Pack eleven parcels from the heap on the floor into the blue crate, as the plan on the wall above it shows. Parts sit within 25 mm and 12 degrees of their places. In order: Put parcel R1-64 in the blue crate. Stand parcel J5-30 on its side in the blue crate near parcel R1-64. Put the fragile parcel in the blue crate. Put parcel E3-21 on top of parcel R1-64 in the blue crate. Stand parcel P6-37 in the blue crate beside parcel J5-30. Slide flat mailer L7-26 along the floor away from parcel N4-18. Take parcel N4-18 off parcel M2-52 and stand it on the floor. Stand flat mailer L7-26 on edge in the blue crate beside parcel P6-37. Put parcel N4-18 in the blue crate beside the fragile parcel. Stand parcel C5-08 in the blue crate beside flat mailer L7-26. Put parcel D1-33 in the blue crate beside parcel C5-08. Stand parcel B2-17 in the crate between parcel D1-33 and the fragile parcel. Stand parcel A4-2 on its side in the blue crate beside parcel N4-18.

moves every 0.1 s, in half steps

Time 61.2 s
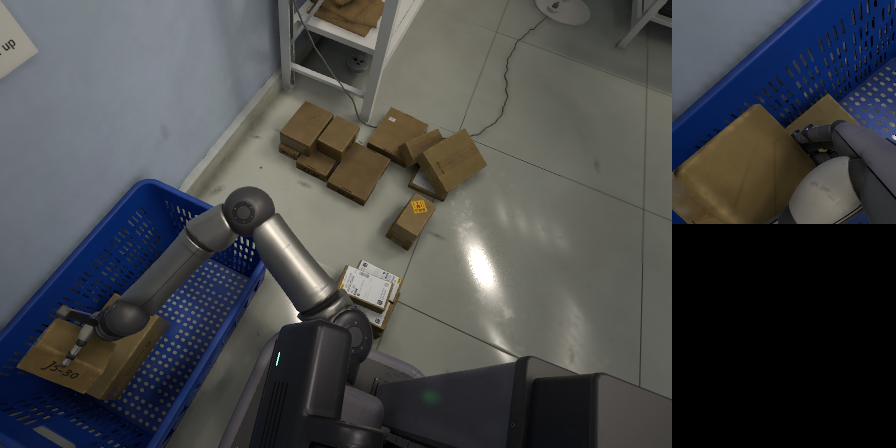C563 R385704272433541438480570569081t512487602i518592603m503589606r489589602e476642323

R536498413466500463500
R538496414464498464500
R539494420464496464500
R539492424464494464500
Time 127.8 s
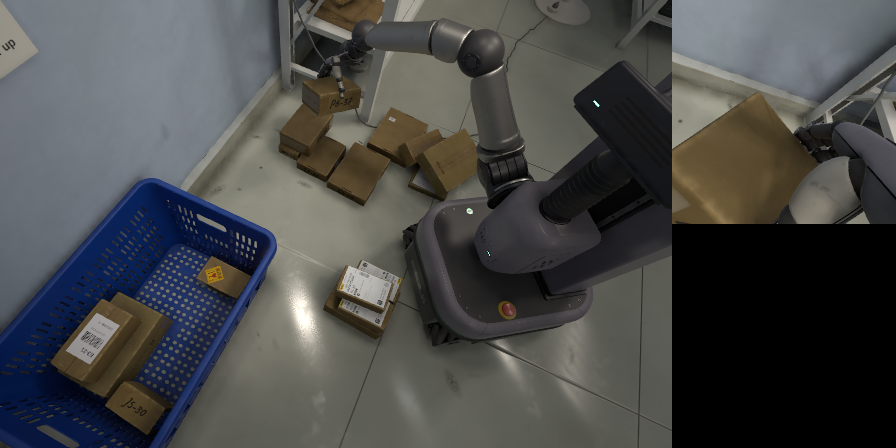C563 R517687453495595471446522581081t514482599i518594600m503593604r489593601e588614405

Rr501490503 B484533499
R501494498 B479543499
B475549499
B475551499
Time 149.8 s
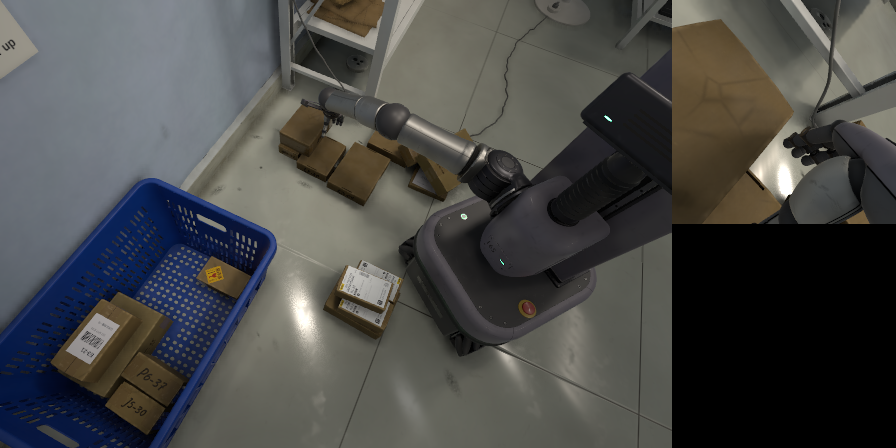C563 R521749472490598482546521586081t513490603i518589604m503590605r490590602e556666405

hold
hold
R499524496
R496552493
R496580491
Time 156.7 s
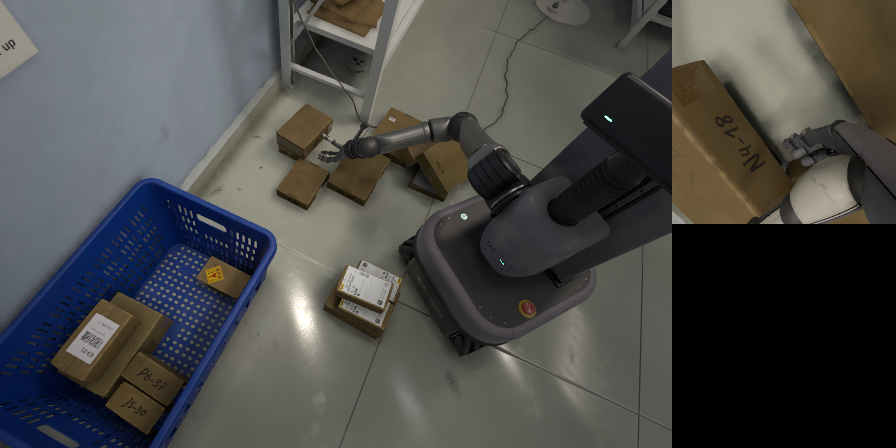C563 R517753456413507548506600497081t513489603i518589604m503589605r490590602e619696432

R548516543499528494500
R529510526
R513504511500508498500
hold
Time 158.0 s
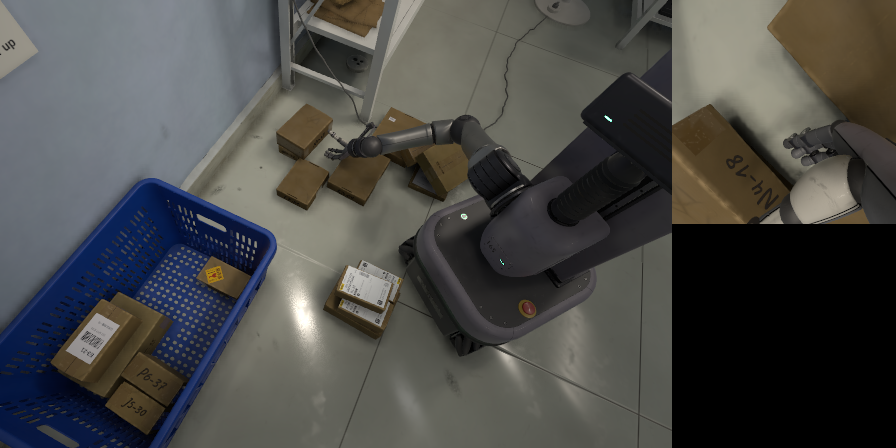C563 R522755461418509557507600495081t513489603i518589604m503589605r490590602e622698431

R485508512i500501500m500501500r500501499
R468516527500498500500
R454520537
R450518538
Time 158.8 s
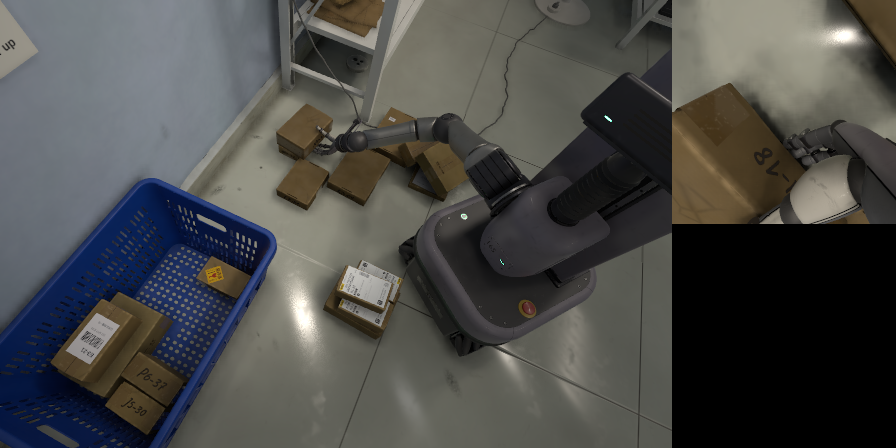C563 R511759469418509556507600495081t513489603i518589604m503590605r490591601e608697431

hold
hold
hold
hold
Rt499507502i500495501m500495500r500496501
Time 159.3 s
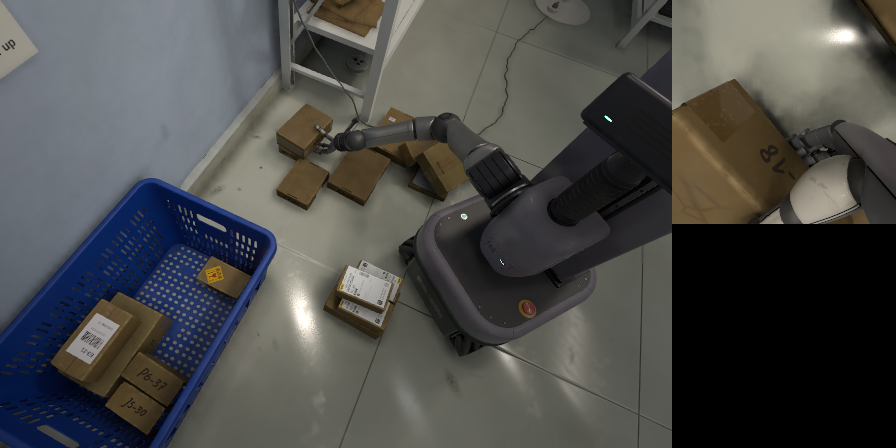C563 R510759470418509556507600495081t513489603i518588604m503590605r490591601e607697431

Ri500495501
Rm500494500r500495501
Rt500500501i500502499m500494500r500495500
Rm500494500
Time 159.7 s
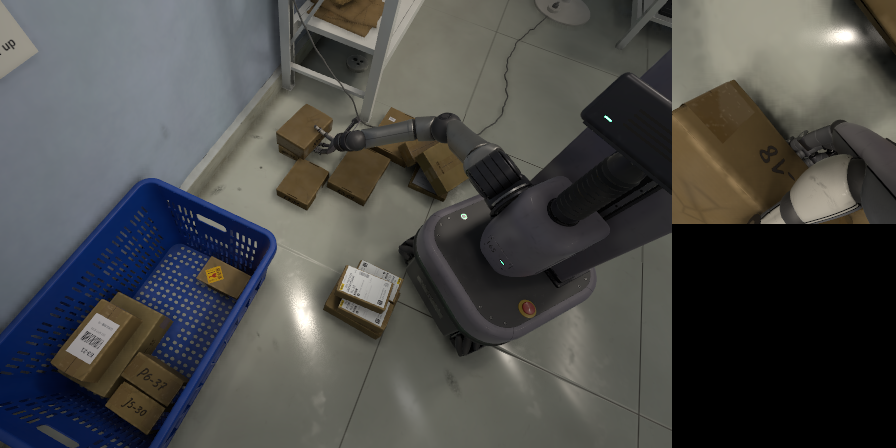C563 R510759470418509556507600495080t512491603i518585605m503582605r490584602e607697431

Rm500494500r500496500
Rm500495500r500495500
Rm500495500r500495500
Rm500495500r500495500
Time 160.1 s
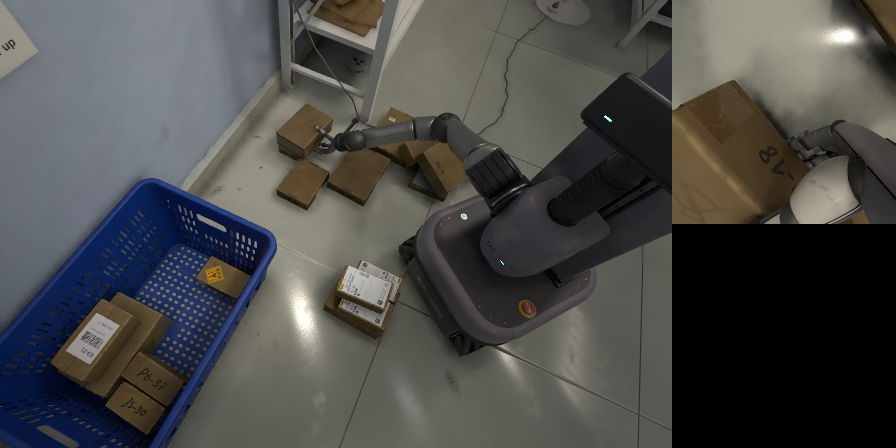C563 R510759470418509556507600495077t513492604i517585605m503577605r490579602e607697431

Rt500508502i500498500m500498500r500498500
Rt500521503i500491502m500495500r500499500
Rt501534502i500485503m500492500
Rt501534500i500483502m500489499
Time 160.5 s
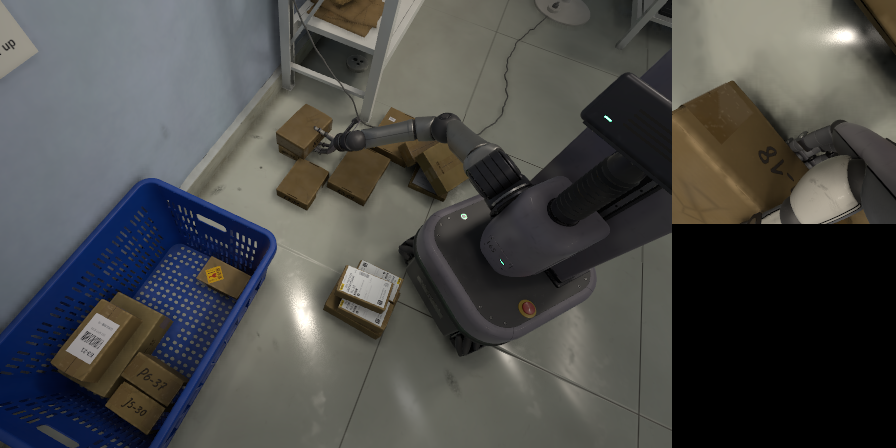C563 R510759470418509556507600495066t513501606i518582606m503576605r490578602e607697431

Rt501531499i499482502m500487498r500494500
Rt501529499
Rr500493500
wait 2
R512490491498500499500
R523480484495500497500
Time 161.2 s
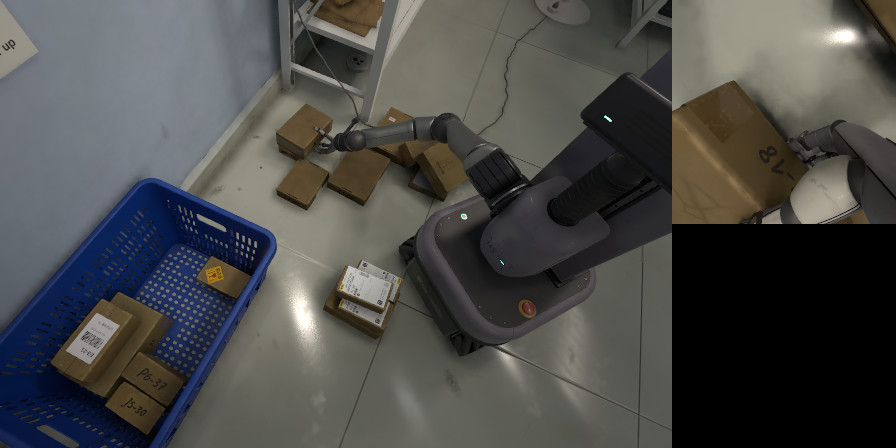C563 R511759470418509556507600495063t513502606i517580607m503576605r489577602e607697431

R525468483491500490500
R520456489488500485500
R511446493484500477500
R505440495483498473500t499528498r500493500
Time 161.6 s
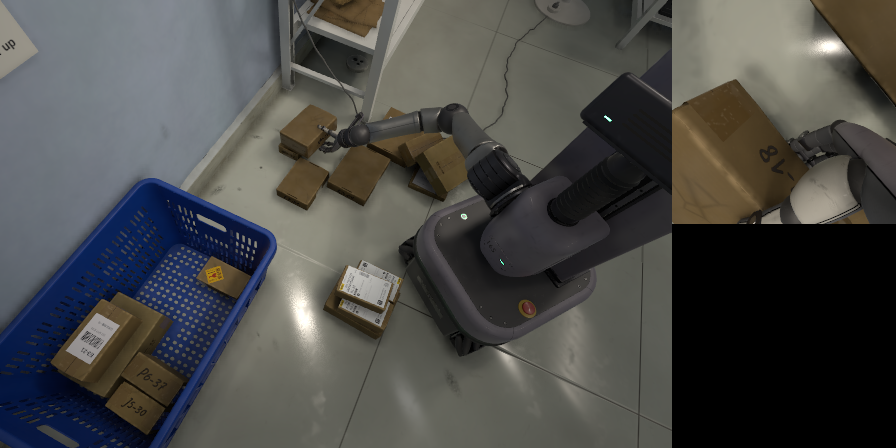C563 R515753468419519556515598489063t514502606i517580607m503576605r489576602e610688435

R501434496484492469500
R499432496488486468500
R499436496496474470500
R500444498503466472500
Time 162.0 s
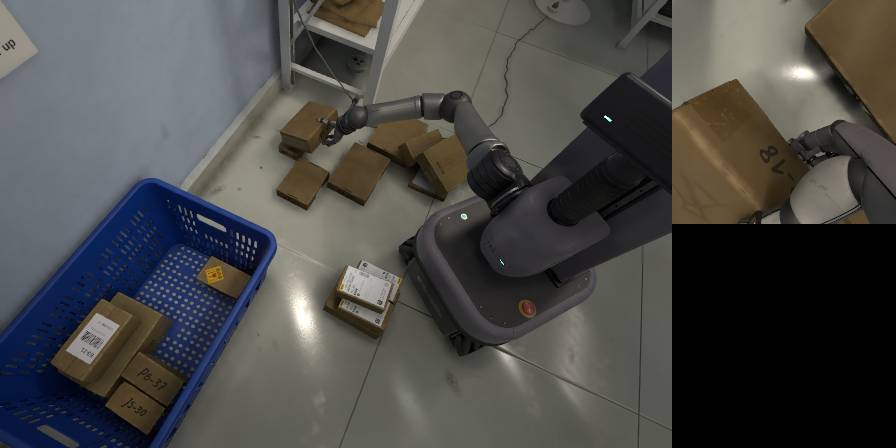C563 R515744467421538548534593483063t514502606i516579607m503576605r489576602e608680437

R498452500511458477500t498528499m501487499r501494500
R499460502515456480500
R499464504518454483500
R499468504521454484500
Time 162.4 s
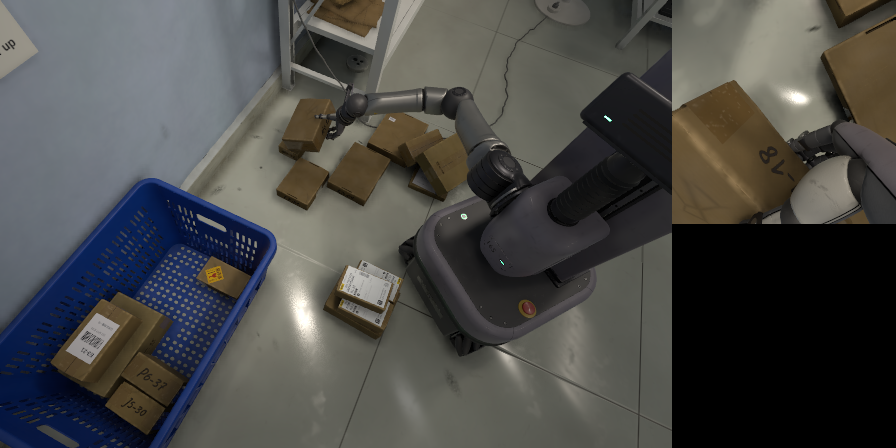C563 R514738466417546532548588499063t512501606i517579607m503576605r490576602e608677437

R499470504521454486500i501486501
R501472504521454486500
R501474504521454486500
R500474502521454486500
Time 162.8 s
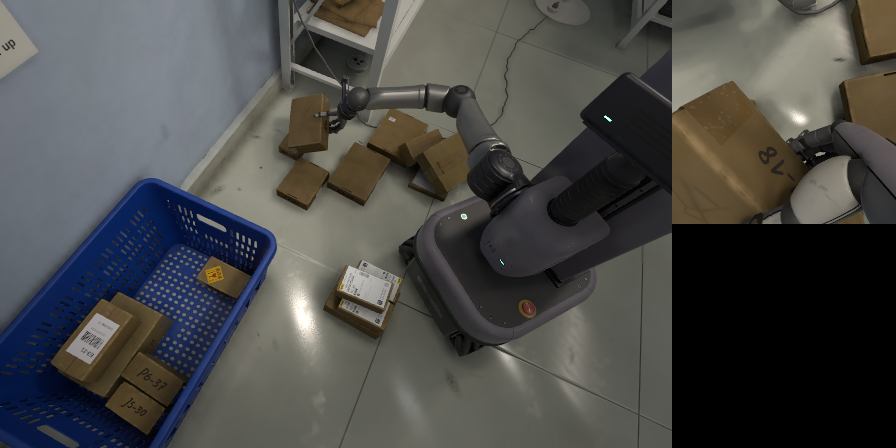C563 R514734467415551515553582522063t512501606i518577607m503576605r490576602e609676437

R500476502522454488500i500489501r500493500
R500478502522454488500
R500480502522456488500
R501480504522456488500
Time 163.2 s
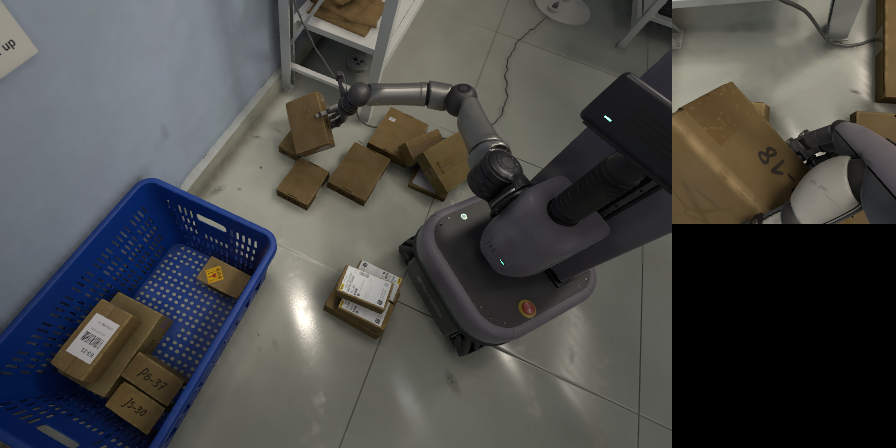C563 R514731466418557499550574545063t512501606i518577607m503576605r490576602e610675437

R503482503524456488500
R503484503524454488500
R504486501524454488500
R504488501522456488500
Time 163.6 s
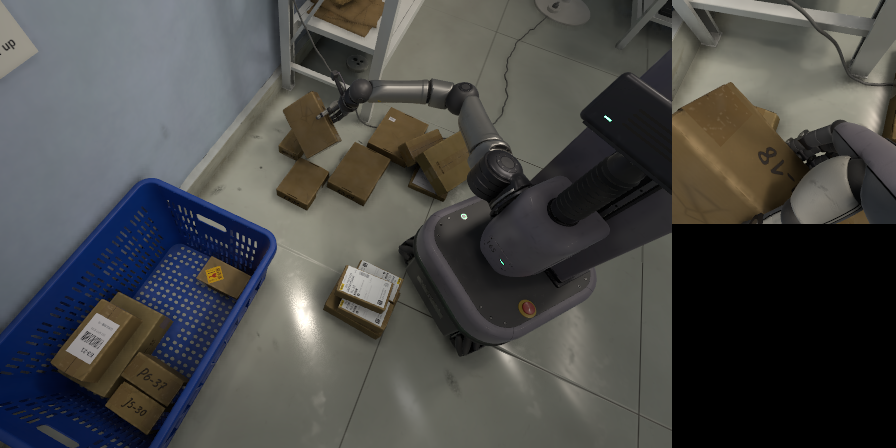C563 R515729467424564487541563566063t511501606i518577607m503576605r489576602e610673438

R504490501522456488500t502528499
R502492500522456488500
R502494501524454488500
R504494501524454488500
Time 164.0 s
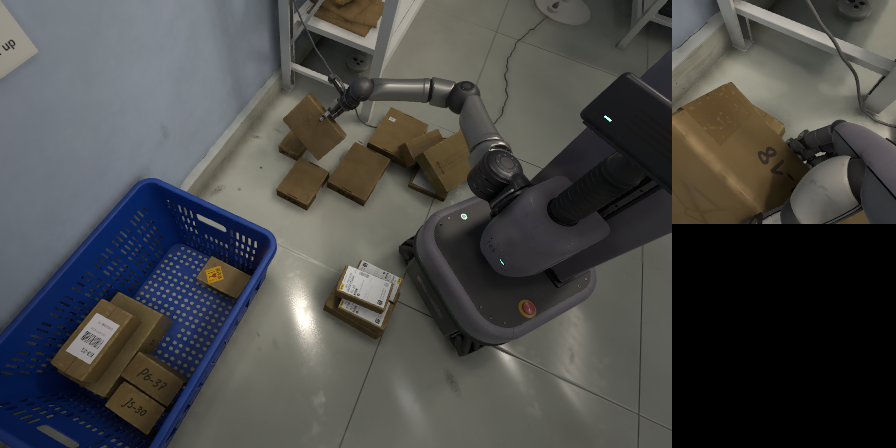C563 R516729466434571477527551582063t512501606i518577607m503576605r489576602e611673438

R504492501524456490500
R504492501522456490500
R502494501522456490500
R503494503524456490500
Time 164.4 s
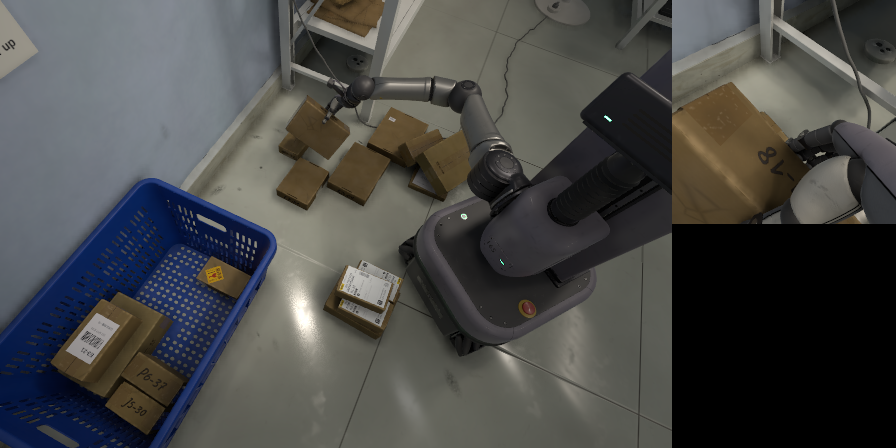C563 R517728466445579471507539592063t512501606i518577607m503575605r489576602e611672438

R503494503525454492500
R503494503525454492500
R503496503525456492500
R504496501525456492500
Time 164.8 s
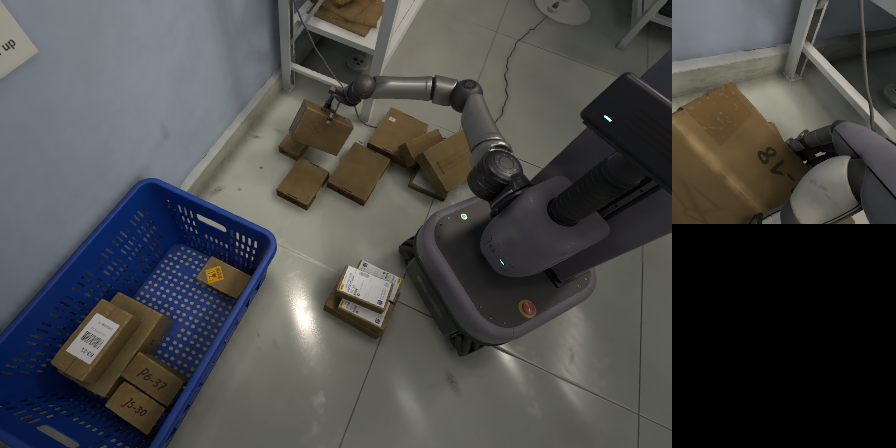C563 R517728467458585470484526595063t512501606i518577607m503575605r489576602e612671438

R504496501525456492500
R504496501525456494500
R505498503527456493500
R504500501527456493500
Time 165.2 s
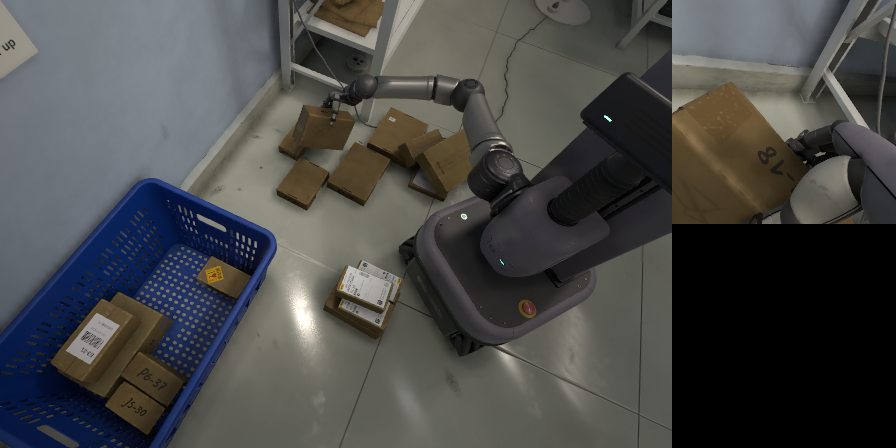C563 R518729467469591473462513591063t512501606i518577607m503575605r489576602e613671438

R504500501527456491500
R506500500527456491500
R506502500527456491500
R508502500527456493500
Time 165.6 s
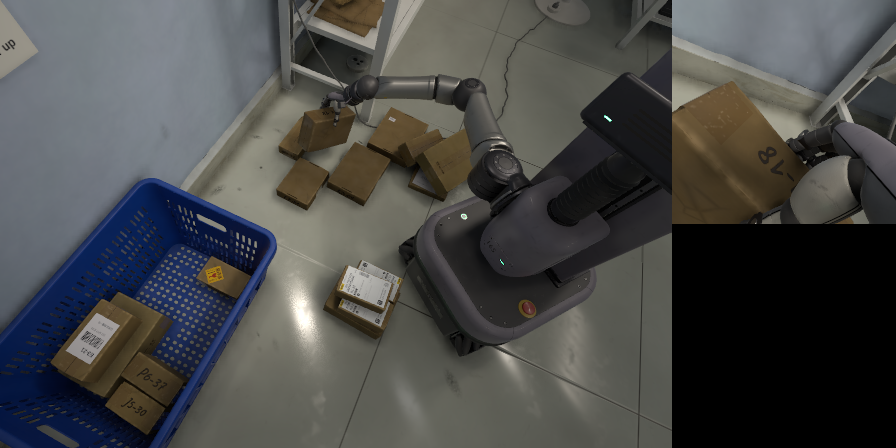C563 R520730468479596481440503580063t513501606i518577607m503575605r489576602e614670438

R508504500527456493500
R508504500527456493500
R508504500527458493500
R508502498527460493500
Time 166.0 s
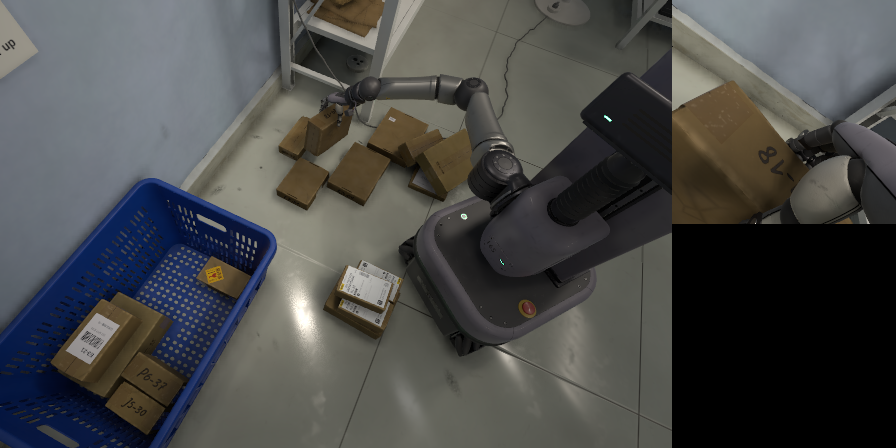C563 R521731468487599492422495563063t513501606i518577607m503575605r490576602e615669438

R506502499523466494500
R506500499517472496500t501528499i499490501r500494501
R504500499511482495500
hold
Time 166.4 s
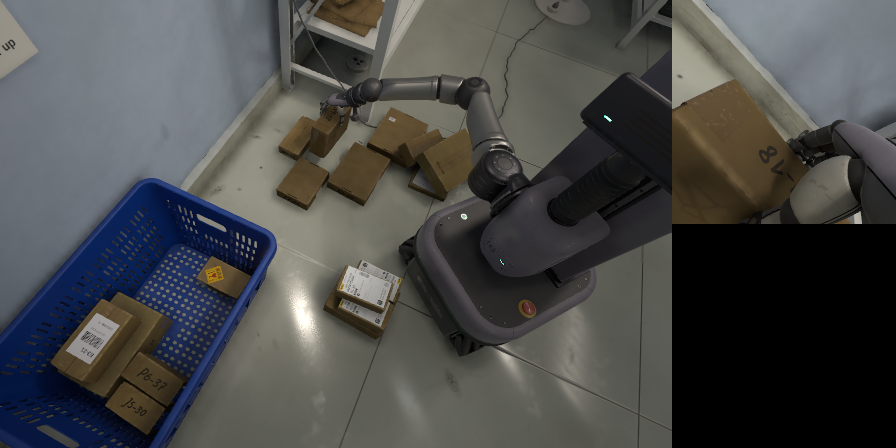C563 R522732468490600501413491548063t514501606i517578607m503575605r489575603e616669438

hold
hold
hold
R500514498502498500500t498528499m500488499r501495500
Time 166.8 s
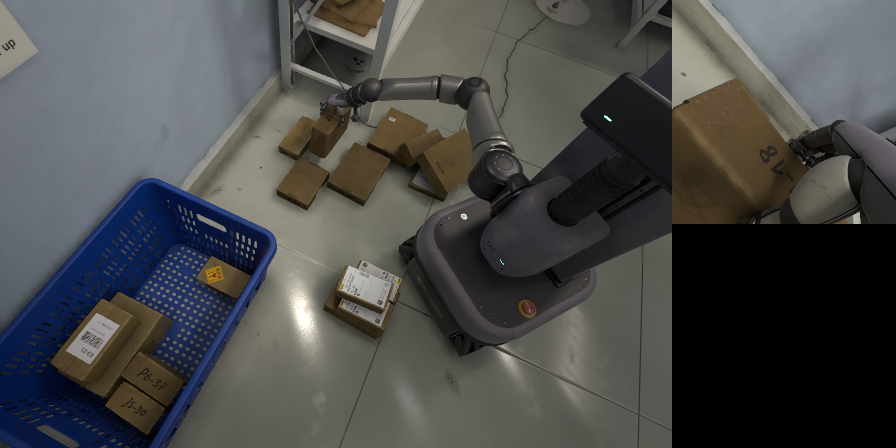C563 R522732469491600501412492546063t514501606i517578607m503575605r489575603e616669438

R500534498506498499500
R500554498507498496500
R499562496507498496500
R500558498505498497500
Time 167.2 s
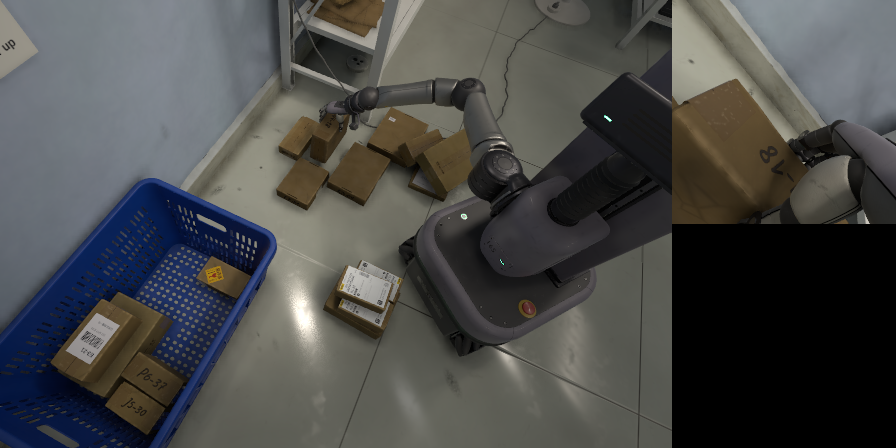C563 R522741468493600505411492545063t514501606i517578607m503575606r490575603e613670438

R500550498
R500540498
R500530498502500500500t497528499
R500518500
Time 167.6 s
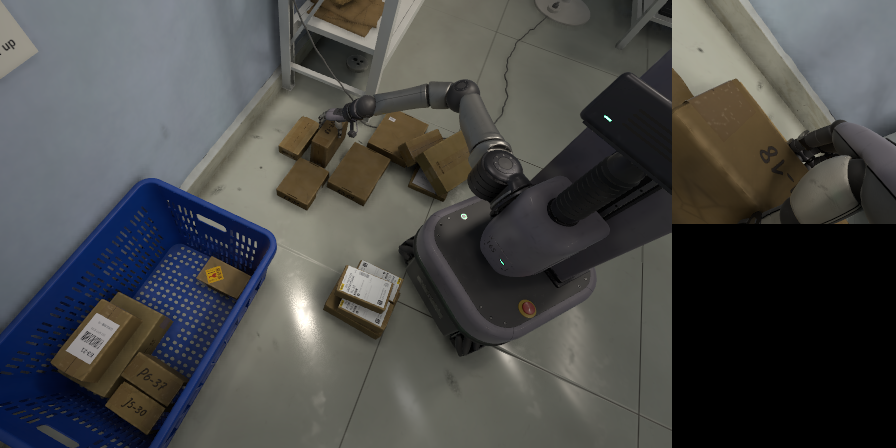C563 R522748468494600506411492544063t513501606i517578607m503575606r490576603e610671438

hold
hold
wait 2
R501490498t499514501i500495501m500494500r500497500
R501482498t501500500i500499500m500499500r500499500
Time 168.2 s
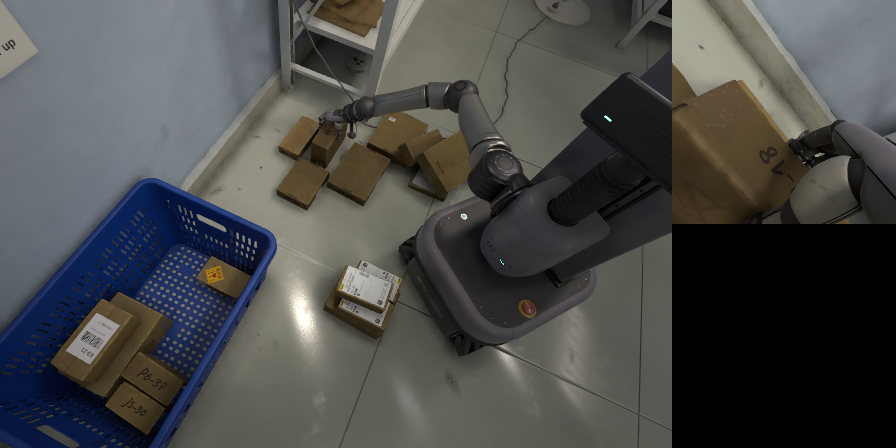C563 R522749468494600506411492544064t513501606i517578607m503575606r490576603e609672438

R501474498t500499500i500501500m500501500r500502500
R501470498t500498500i500502500m500503500r500503500
R501470498t499498500i500503500m500504500r500504500
R501472496t499494499i500507498m500511500r500508500
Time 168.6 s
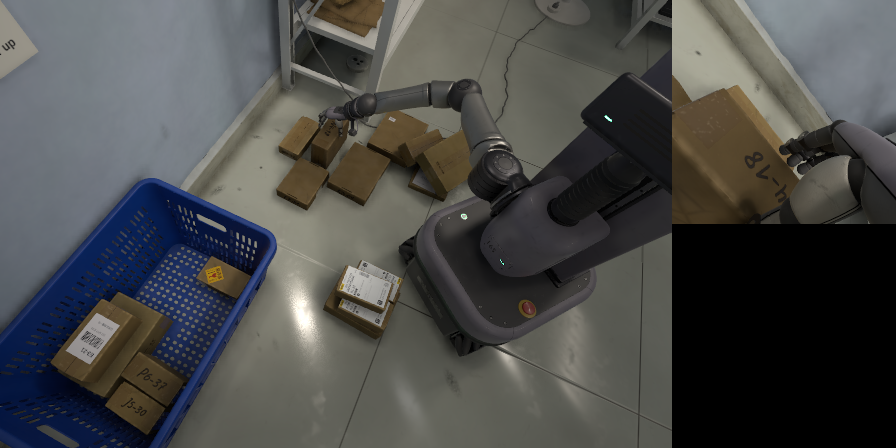C563 R522745468493600506411491544071t513496605i517581607m503578606r490579603e611671438

R499470488500498500500t500492497m500512499r500508500
R493468471499494502500t500493497i501506498r500508499
R477476442497488505500t500497499r500506499
R462492415494482510500i501505499
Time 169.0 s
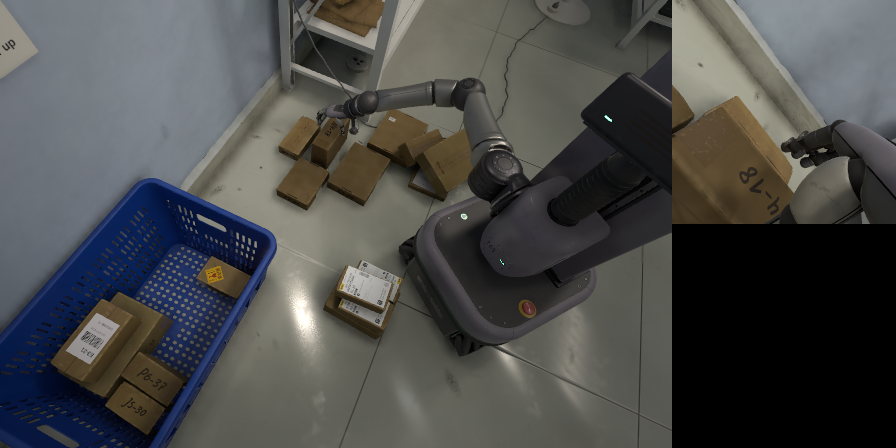C563 R521741464492600505410491542081t513489603i517584606m503590605r490588602e613670438

R449508389493476512500
R444520376489472513500
R444530370488470511500
R448538367488468509500i500501500
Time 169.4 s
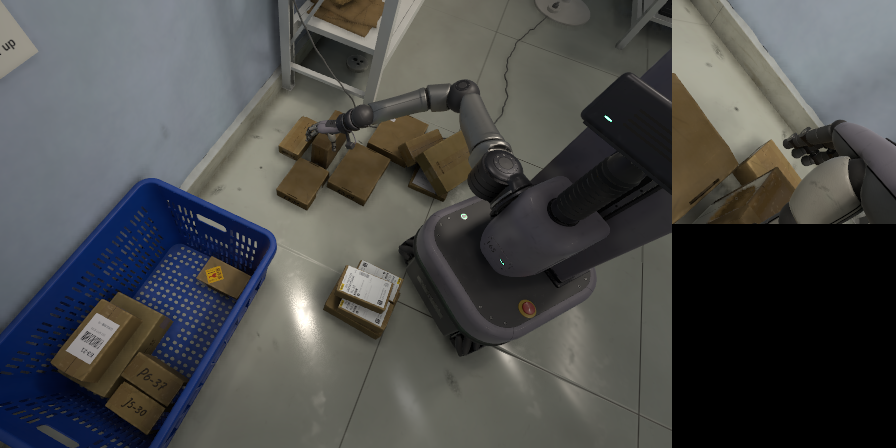C563 R512743445485599499405486529081t512489603i518589604m503590605r490590602e609672438

R453546365487466507500
R460550366487464507500
R467554364489460505500
R472554365490458502500
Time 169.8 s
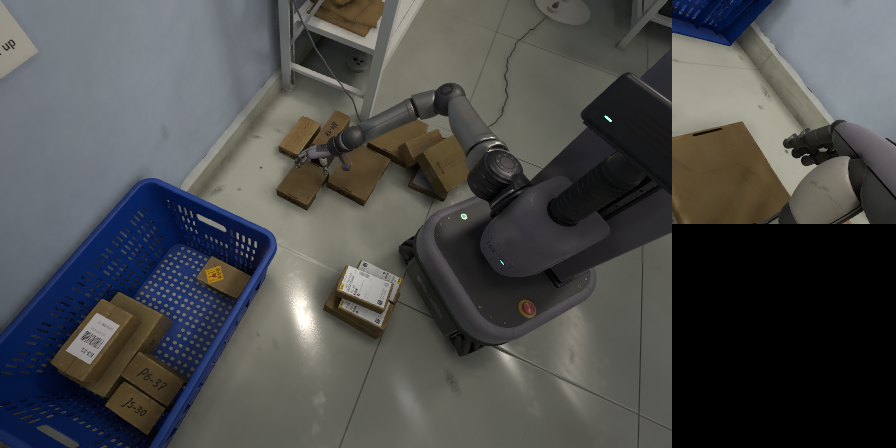C563 R505751423483598489402484511081t512489603i518589604m503590605r490590602e599674436

R477552368492454500500
R481548375494452500500
R486542388495450497500
R490534405499448496500
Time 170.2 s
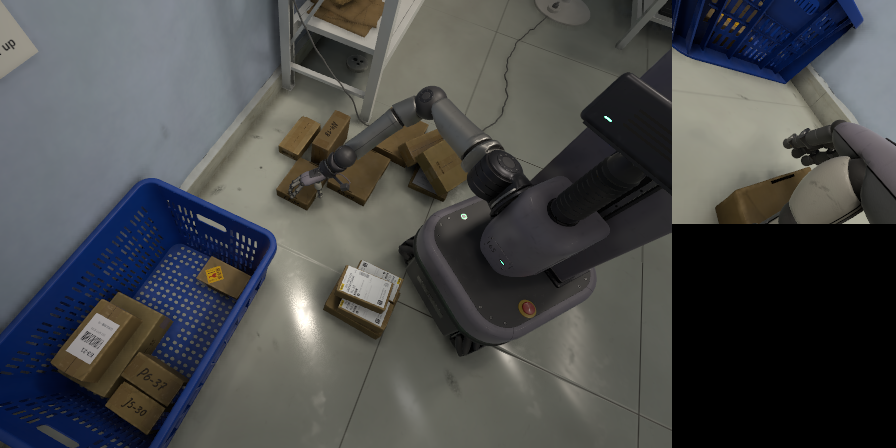C563 R502760402487597481402484486081t512489603i518589604m503590605r490590602e584673431

R496524427504448493500
R497510447508448492500
R496498470512450489500
R495490487514452488500
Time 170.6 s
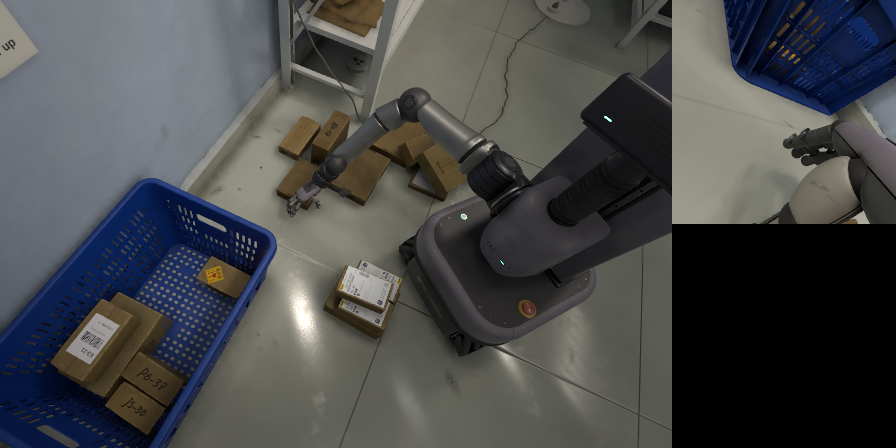C563 R501763392497598481410489457081t512489603i518589604m503590605r490590602e571668422

R493482504518452489500
R492476517522454488500
R487470530524456490500
R486466541528458489500
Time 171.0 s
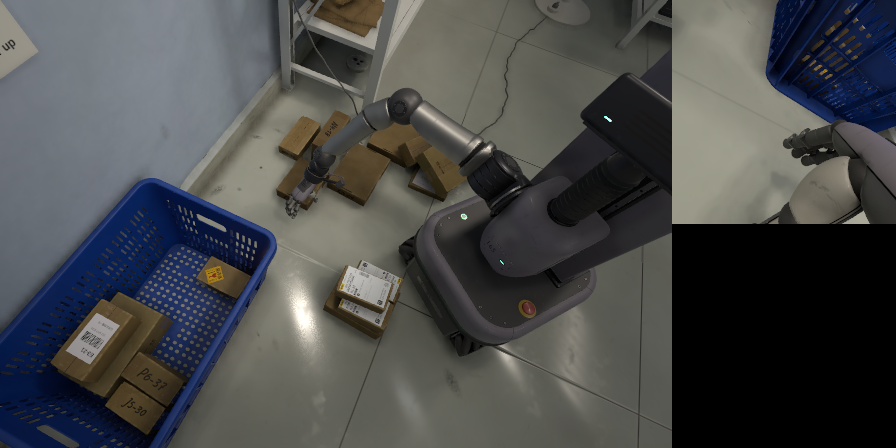C563 R500760394507599492424500435081t512489603i518589604m503590605r490590602e562661413

R481462548530458488500
R480458552532460488500
R481456554532462490500
R481454554532464490500
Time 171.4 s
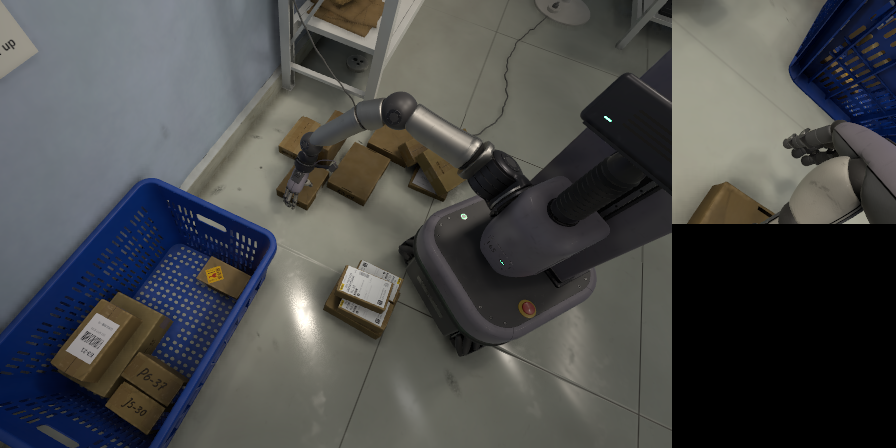C563 R497754403512599511442517421081t512489603i518589604m503590605r490590602e557657405

R485458547529470491500
R487466536523476492500
R493478522
R497488511507492496500
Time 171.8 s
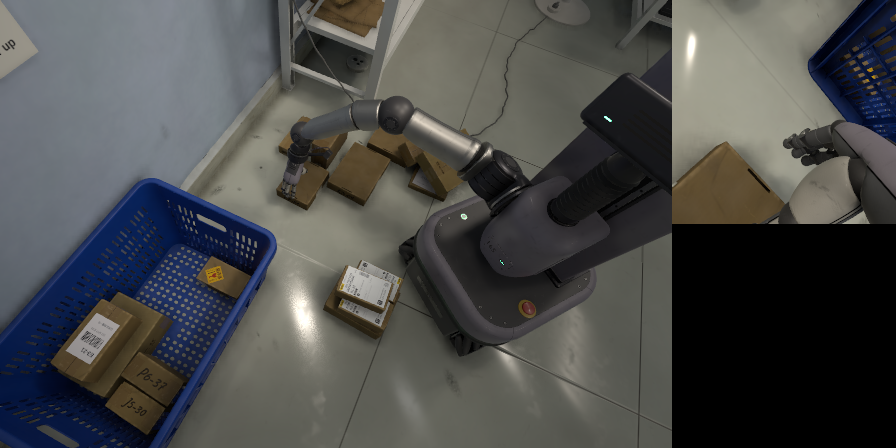C563 R495748410514595526455530416081t512489603i518589604m503590605r490590602e554656401

hold
hold
hold
hold
R501524504
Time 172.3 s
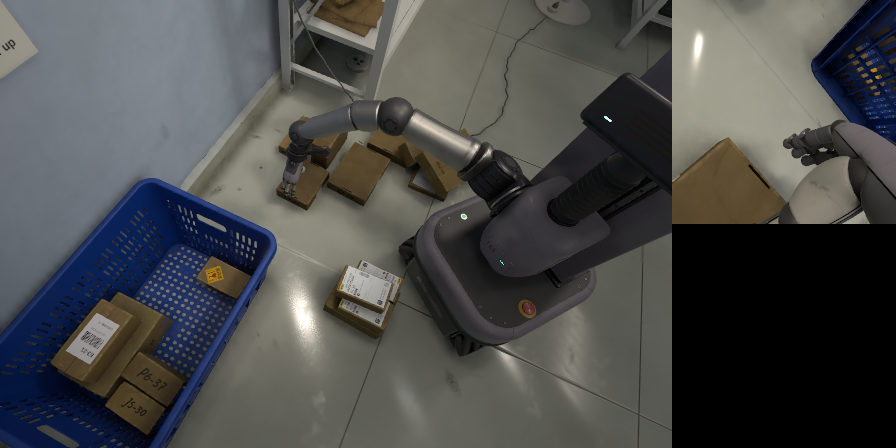C563 R495747410515595528456531416081t512489603i518589604m503590605r490590602e554657400

R502550508500500502500
R503576512500502502500
R502586516
R505578519
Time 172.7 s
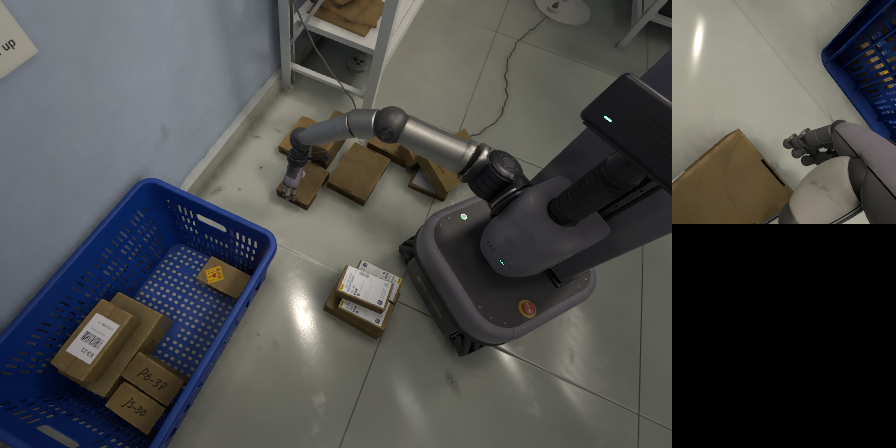C563 R495758412514595528456531416081t512489603i518589604m503590605r490590602e553665400

R510562524
R517536533
R523516542
R523494542
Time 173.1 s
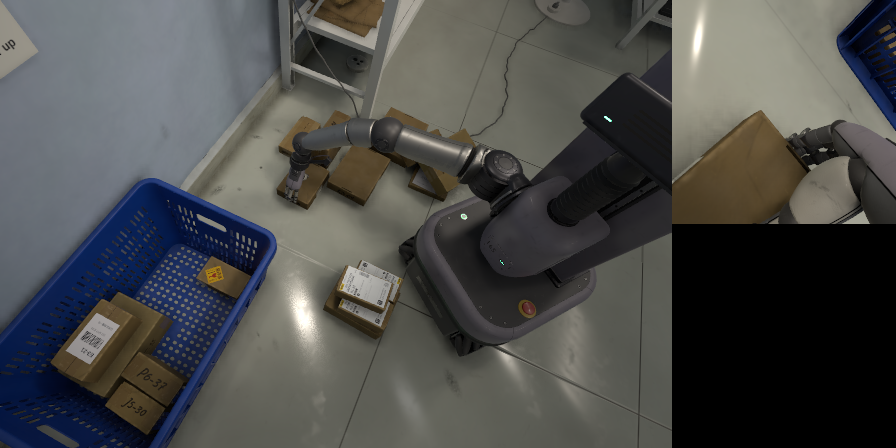C563 R497765416514595528456531416081t512489603i518590604m503590605r490590602e554674401

R520480536500500500500m501499500
R515466525
R512456522i500498501
R511450520
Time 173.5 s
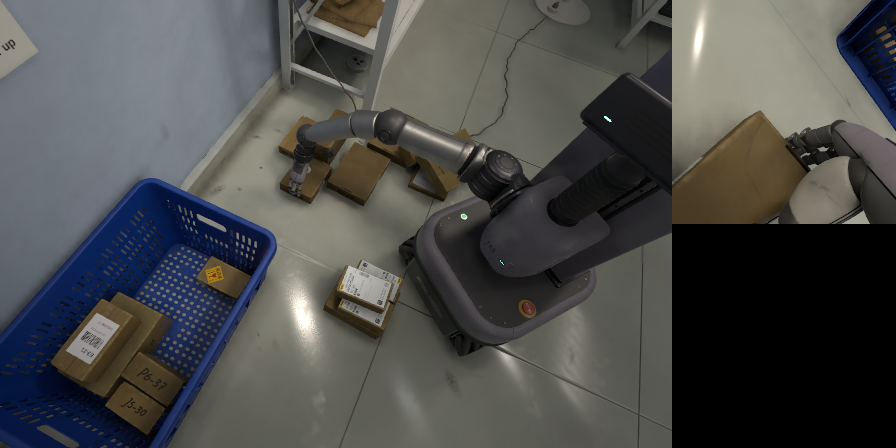C563 R499761421514595527456531416081t512489603i518591604m503591605r490591602e555669405

R514448521i500497501e510454516
R515444525m500497501e515452517
R518440530e519450520
R523436542e522452523
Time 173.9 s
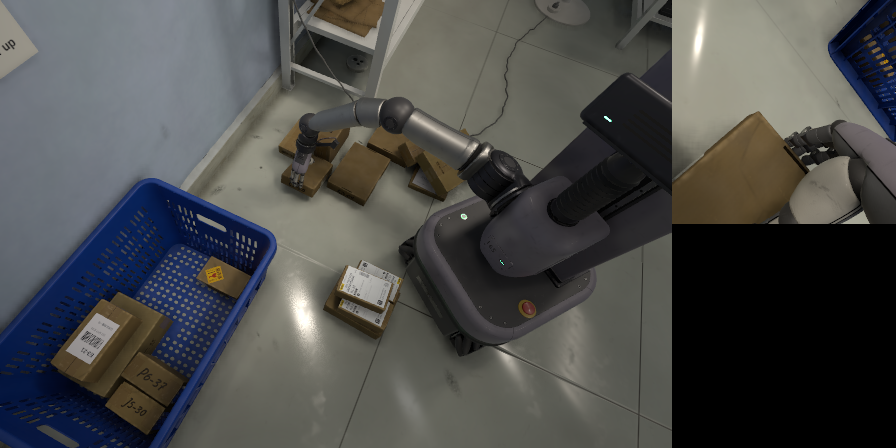C563 R501754424514595527456531416081t512489603i518590604m504591605r490591602e558662408

R529432548i499497501m500496501
R533432556i499496501
R536434559
R537440565m500495501
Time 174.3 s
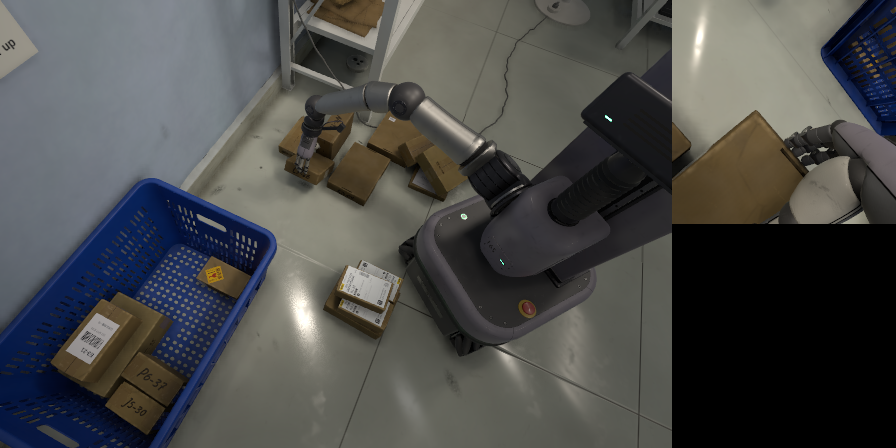C563 R506742433514595527455530416081t512489603i517590604m503591605r490591602e562654412

R540446568
R541452572
R544460576m500495501
R545468579i500497501
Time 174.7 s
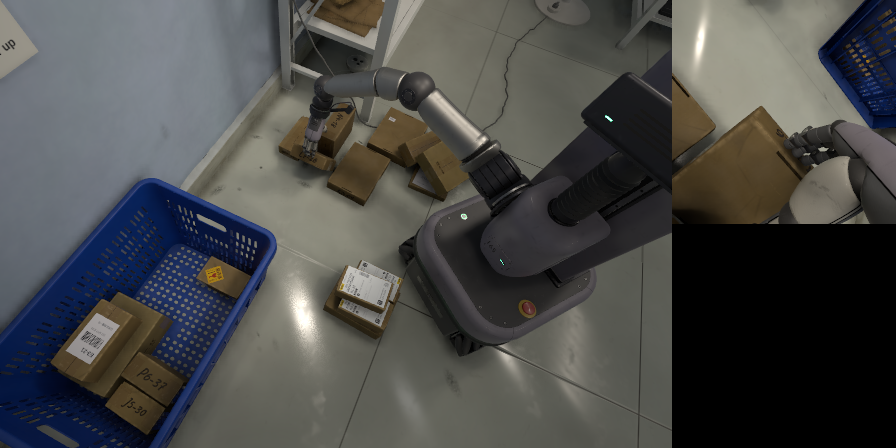C563 R511734444513595527455530416081t512489603i517588604m503591605r490591602e568650417

R544476577
R541484570
R536492561i501500500m500495501
R533498556i501502499m500495501
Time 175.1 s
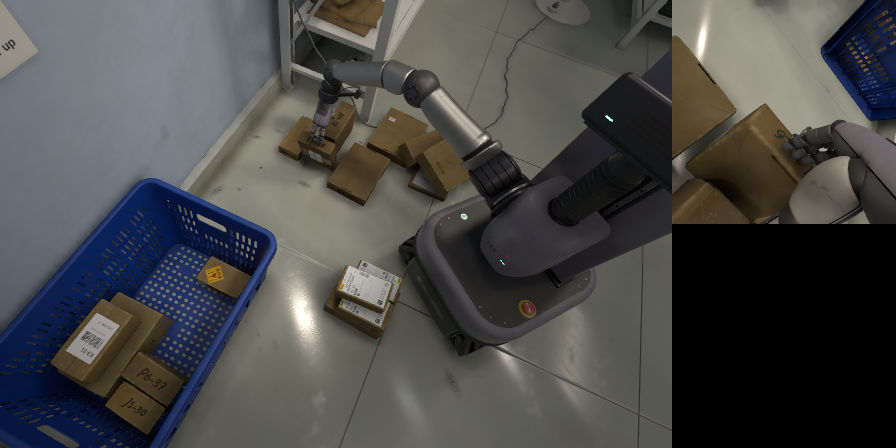C563 R517730455513596527455529416081t512490603i517586605m503588605r490591602e571653421

R529502550i500503499
R529506548m501500501
R525506543
R520506530m501505500
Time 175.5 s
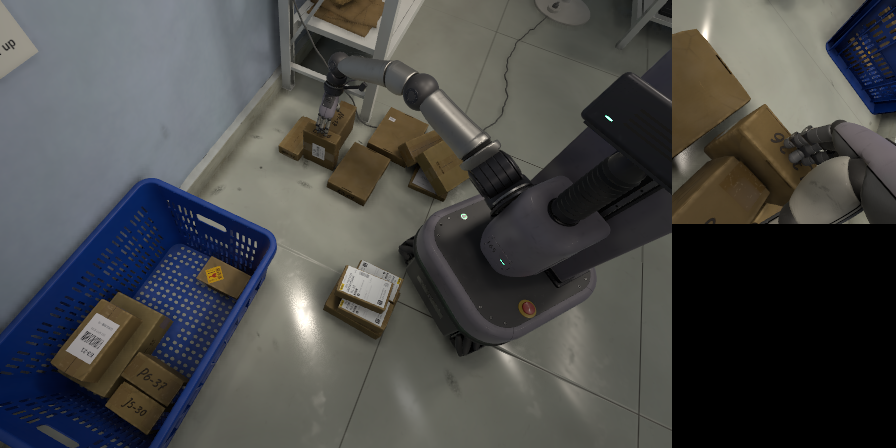C563 R522730463513595527455530416081t512490603i518589604m503583606r490591602e573658423

Rm501507500
Rm501506500
R505504503m501505500
Rm501505500
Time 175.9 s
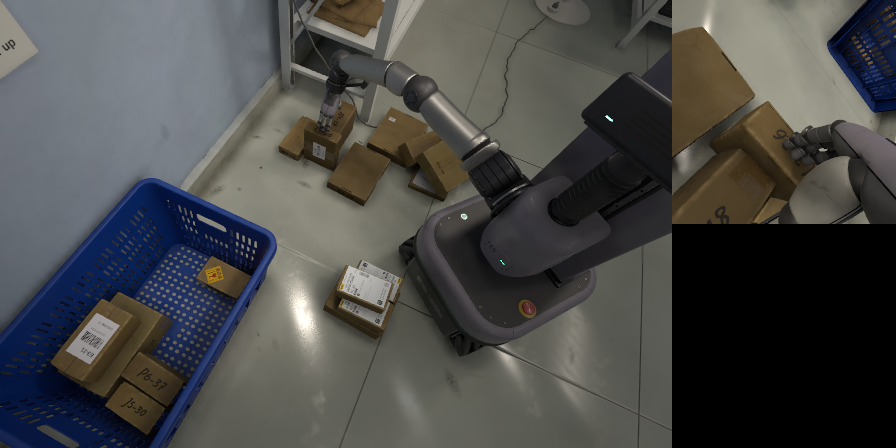C563 R523730465513595527455530416081t513490603i517589604m503588605r490591602e573659424

hold
R502492500t500510501i500494501m500494500r500491500
R504472499i500491502m500490500r500488500
R503450497499502496500i500492501r500494500
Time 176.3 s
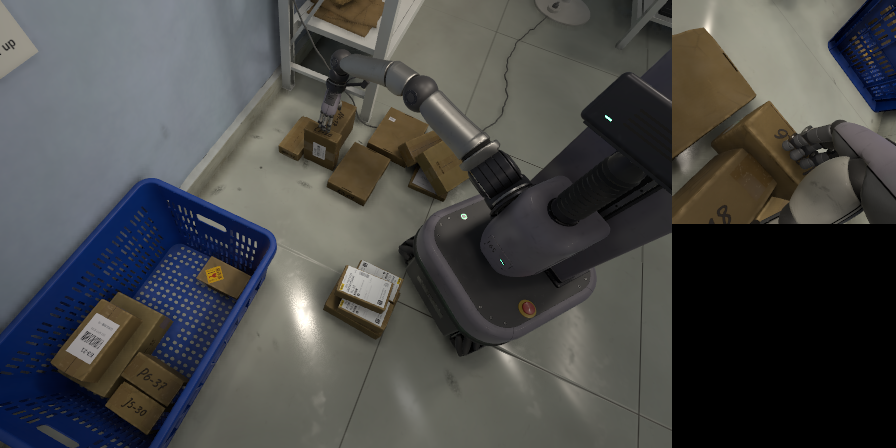C563 R523729465514595527455531416075t513497604i517584605m504584605r490583602e573659424

R502434493497504497500i500494501r500496500
R500444484487506499500t500505501i500497500m499500500
R495464470476508504500t500501500m500499500
R492490461465510509500
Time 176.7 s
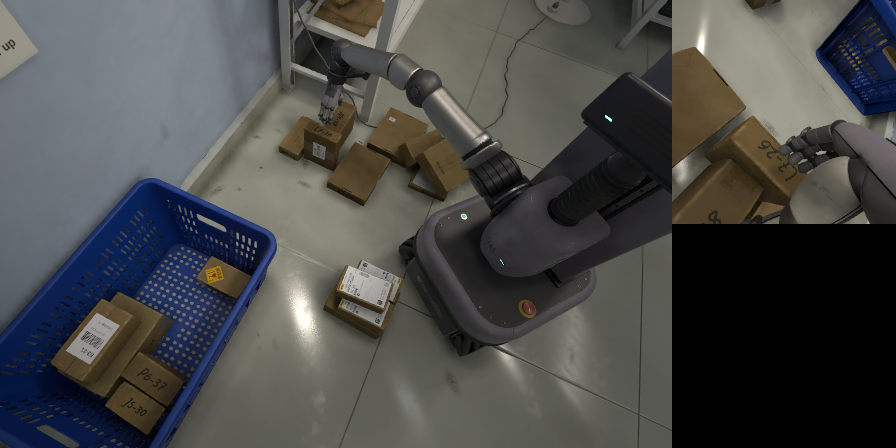C563 R523720463515597521453526416065t513502605i517578605m503579605r490579602e574655423

R494512458460510514500
R499524463462510514500t500499500
R500528469468508512500
R502520477476506510500
